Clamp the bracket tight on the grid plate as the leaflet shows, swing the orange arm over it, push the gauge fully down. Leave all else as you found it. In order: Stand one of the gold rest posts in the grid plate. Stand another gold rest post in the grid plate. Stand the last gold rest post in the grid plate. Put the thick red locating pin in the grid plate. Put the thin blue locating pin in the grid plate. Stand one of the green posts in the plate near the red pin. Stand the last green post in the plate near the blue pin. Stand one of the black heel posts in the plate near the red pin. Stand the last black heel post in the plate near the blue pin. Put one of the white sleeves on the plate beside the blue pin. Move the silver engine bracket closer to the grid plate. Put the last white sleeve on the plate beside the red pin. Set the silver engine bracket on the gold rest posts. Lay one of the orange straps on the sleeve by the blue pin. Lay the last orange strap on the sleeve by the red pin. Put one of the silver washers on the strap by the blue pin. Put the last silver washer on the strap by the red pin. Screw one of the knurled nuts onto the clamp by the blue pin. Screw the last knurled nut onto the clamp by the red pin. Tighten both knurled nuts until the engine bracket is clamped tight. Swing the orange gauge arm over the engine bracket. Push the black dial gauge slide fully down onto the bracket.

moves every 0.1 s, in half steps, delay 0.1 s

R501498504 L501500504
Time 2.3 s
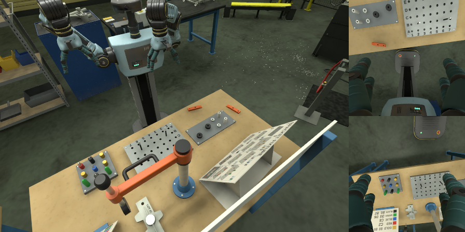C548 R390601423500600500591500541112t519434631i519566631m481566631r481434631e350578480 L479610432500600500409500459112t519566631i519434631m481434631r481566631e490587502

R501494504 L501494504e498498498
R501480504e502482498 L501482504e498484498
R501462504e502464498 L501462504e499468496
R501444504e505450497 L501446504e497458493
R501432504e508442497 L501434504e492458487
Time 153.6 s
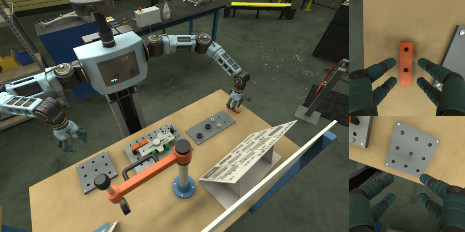C548 R378663363500600500442500419041t519472631i519528631m481528631r481472630e307615391 L584710455500600500427500432034t519525631i519475631m481475631r481525630e532623502

L500522502
hold
hold
hold
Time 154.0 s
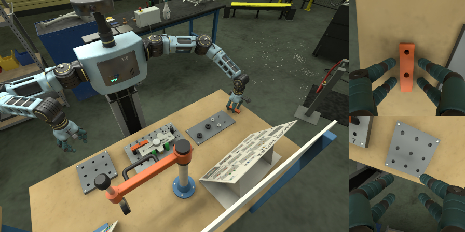C548 R378663363500600500442500419041t519472631i519528631m481528631r481472630e307615391 L584713455500600500426500432034t519525631i519475631m481475631r481525630e532624500

hold
Lt500495500i500505500m500505500r500495500
Lt500489500i500511500m500511500r500489500
Lt500488500i500511500m500511500
Lt500495500i500505500m500506500r500495500
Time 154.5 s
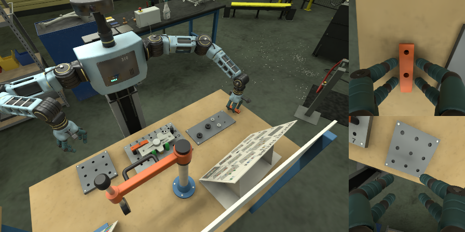C548 R378663363500600500442500419041t519472631i519528631m481528631r481472630e307615391 L584713455500600500426500432023t519519631i519480631m481480631r481520631e532624500

Lt500490496i500516494m500517494r500485494
Lt500480489i500532482m500532482r500470483
Lt500472483i500541471m500541471r500460472
Lm500540472r500461473
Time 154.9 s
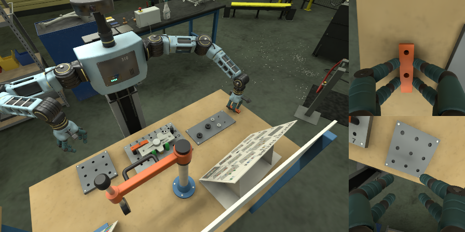C548 R378663363500600500442500419041t519472631i519528631m481528631r481472630e307615390 L584713455500600500426500432016t519515630i519483630m481484630r481516630e532624500

Lt500474485i500540473r500462474
Lt500475486m500539473
L496496501
L496476501
L494450501
L486414496
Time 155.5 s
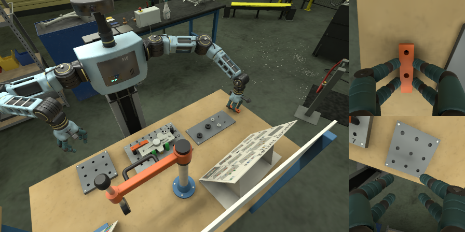C548 R378663362500600500442500419041t519472631i519528631m481528631r481472630e307615391 L584712456500600500426500432015t519515629i519484630m481484630r481515630e532624501

L473392490
L452384479
L432392470
L417414462500492500500
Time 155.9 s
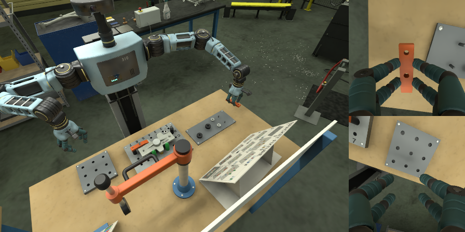C548 R378663363500600500442500419041t519472631i519528631m481528631r481472630e307615391 L581697454500600500426500432015t519515629i519484630m481484630r481515630e531620508

L409436457500480500500
L411460459500462502500
L415476462500446502500
L407486457500440502500
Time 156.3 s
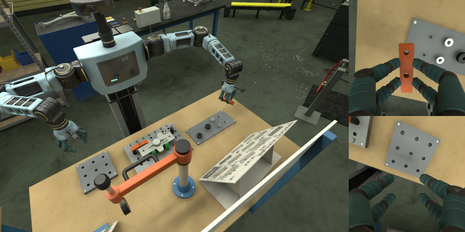C548 R378663363500600500442500419041t519472631i519528631m481528631r481472630e307615391 L565685446501600500436500423015t519515629i519484630m481484630r481515630e529618514

L394492451500444502500
L381494445500448502500
Re500502498 L375494442500452502500e511492467
L373494442500454502500e512490457
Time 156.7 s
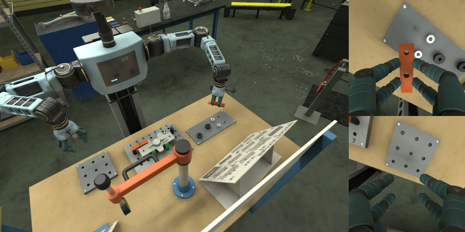C548 R378663363500600500442500419041t519472631i519528631m481528631r481472630e307615390 L550684439501600500461500408015t519515629i519484630m481484630r481515630e530618512

L373494442500454502500e514490447
L371494441500454502500e515494439
L371494441500454502500e512492427
L371496443500456502500
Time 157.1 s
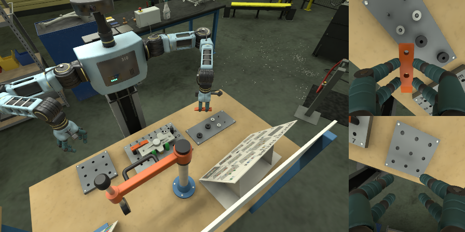C548 R378663363500600500442500419041t519472631i519528631m481528631r481472630e307615390 L529683429501600500487500401015t519515629i519484630m481484630r481515630e532616505

L373496444500456502500
L373494444500456502500
L373494442500454502500
L373494442500454500500
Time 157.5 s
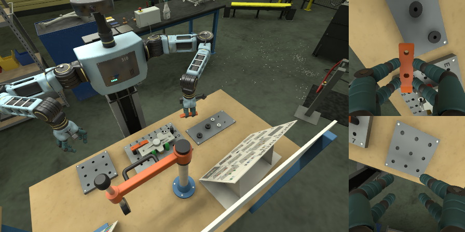C548 R378663362500600500442500419041t519472631i519528631m481528631r481472630e307615390 L508683419500600500514500401015t519515629i519484630m481484630r481515630e533615490

L377494442498454500500e478492384
L388496450498454502500e472490395
L403498456498456502500e471496409
L420506466500468502500
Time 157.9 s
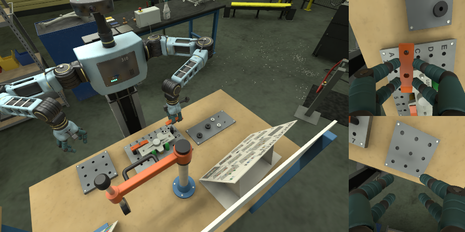C548 R378663362500600500442500419041t519472631i519528631m481528631r481472630e307615390 L485682408501600500543500410015t519515629i519484630m481484630r481515630e530614470

L435516473500480502500
L458528482
L477534491
L490524497
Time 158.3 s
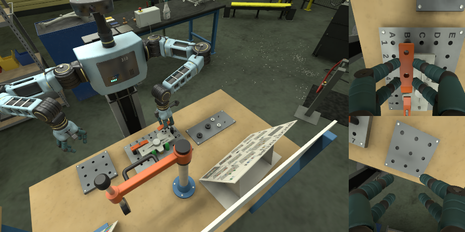C548 R378663362500600500442500419041t519472631i519528631m481528631r481472630e307615391 L475685403500600501553501415015t519515629i519484630m481484630r481515630e526616459

hold
L499502504
hold
hold
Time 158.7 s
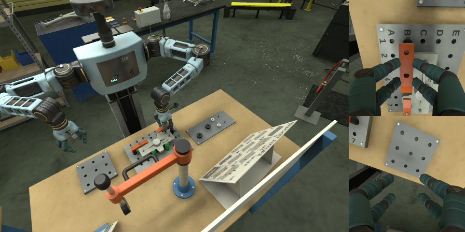C548 R378663362500600500442500419041t519472631i519528631m481528631r481472630e307615391 L474688403500600500553500415015t519515629i519484630m481484630r481515630e525617458

hold
hold
hold
L503498505
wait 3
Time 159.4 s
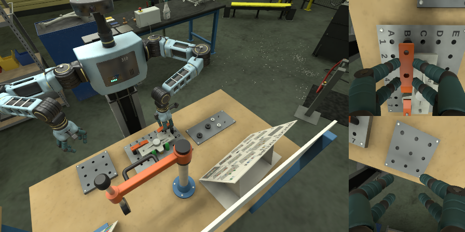C548 R378663362500600500442500419041t519472631i519528631m481528631r481472630e307615391 L474688403500600500553500415015t519515629i519484630m481484630r481515630e525617458

Lt500476487i500540472m500539472
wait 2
L500500502
L502502502500500502500
L504504501501500504500
L504506503
L502508502
